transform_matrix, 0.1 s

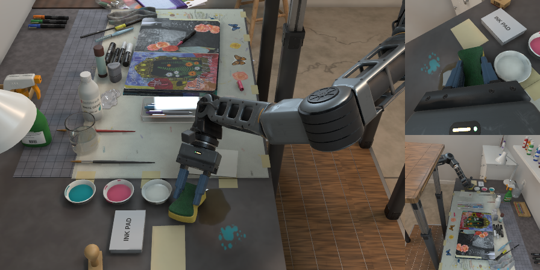R 522 -554 782, 74 -30 -60, -38 -93 -1, 40. Camera 1245 -527 1643, -74 1 -67, 1 100 0
matrix: 0.558 -0.378 0.739 0.522 -0.233 -0.926 -0.298 -0.554 0.796 -0.006 -0.605 0.782; gripper: 0.040

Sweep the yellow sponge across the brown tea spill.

matrix: 0.559 -0.379 0.737 0.521 -0.235 -0.925 -0.297 -0.553 0.795 -0.007 -0.606 0.774; gripper: 0.037
